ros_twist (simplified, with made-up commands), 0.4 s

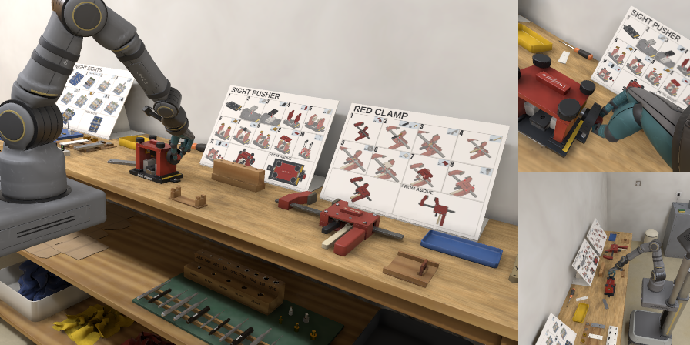R 474 -35 82, 2 32 -95, 100 -6 0, 5, tips 11 27 104, 15 51 105, 6 38 53. Base. Camera -445 -924 422, 80 53 -28, 56 -82 7

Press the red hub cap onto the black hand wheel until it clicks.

twist: {linear: {x: 0.000, y: -0.004, z: -0.001}, angular: {x: 0.00, y: 0.00, z: 0.00}}
gripper: {position: 0.000}
thumb: {thumb_x: 0.000, thumb_y: 0.000, thumb_z: 0.000}
index: {index_x: 0.000, index_y: 0.000, index_z: 0.000}
middle: {middle_x: 0.000, middle_y: 0.000, middle_z: 0.000}
cmd_vel: {linear: {x: 0.000, y: 0.000}, angular: {z: -0.002}}
